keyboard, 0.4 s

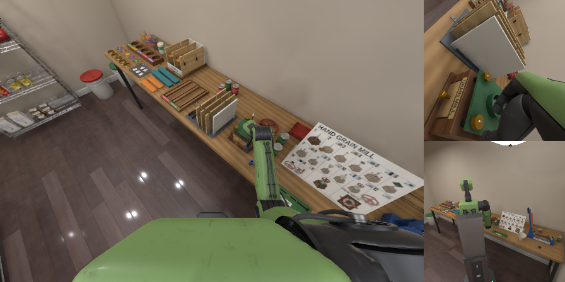R 221 644 448, 42 89 20, -44 0 90, 20, tips 15 22 124, 15 71 126, 6 44 74, -10 40 66. Base. Head 0 58. Camera 803, 0 85 53, 100 0 0

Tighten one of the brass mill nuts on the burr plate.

> f9 x1
